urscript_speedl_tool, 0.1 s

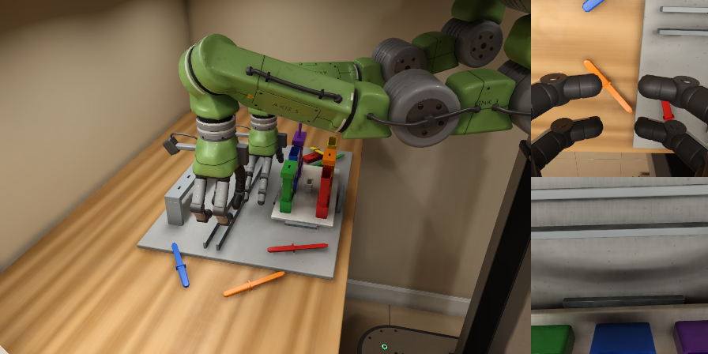R -4 518 891, 0 100 1, 24 -1 97, 126, tips 18 -101 127, 18 102 129, -18 103 128, -18 -102 129. L -76 411 602, 0 100 0, 24 0 97, 24, tips 18 20 131, 18 -20 130, -18 -20 130, -18 20 131. Base. Camera 549, 0 49 87, 100 0 0

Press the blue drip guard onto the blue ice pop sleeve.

speedl(in_tool([0.000, 0.000, 0.000, 0.00, 0.00, 0.00]), a=5) # right
rq_move(0) # right
set_thumb([0.000, 0.000, 0.000]) # right
set_index([0.000, 0.000, 0.000]) # right
set_middle([0.000, 0.000, 0.000]) # right
set_ring([0.000, 0.000, 0.000]) # right
speedl(in_tool([0.000, 0.000, 0.000, 0.00, 0.00, 0.00]), a=5) # left
rq_move(207) # left
set_thumb([0.000, 0.000, 0.000]) # left
set_index([0.000, 0.000, 0.000]) # left
set_middle([0.000, 0.000, 0.000]) # left
set_ring([0.000, 0.000, 0.000]) # left
set_base([0.000, 0.000, 0.00])
